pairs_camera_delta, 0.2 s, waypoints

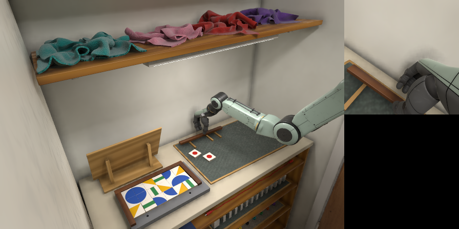R 172 89 1289, 6 87 48, -49 -40 78, 30, tips 19 32 148, 31 81 150, 8 81 150, -13 48 80. Camera 769, -6 -88 -48

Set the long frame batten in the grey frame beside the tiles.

position x=+1 y=+17 z=+10 rotation rx=-0.3 ry=-0.7 rz=+0.0 grip=+1 thumb thumb_x=+0 thumb_y=+0 thumb_z=+0 index index_x=+0 index_y=+0 index_z=+0 middle middle_x=+0 middle_y=+0 middle_z=+0 ring ring_x=+0 ring_y=+0 ring_z=+0
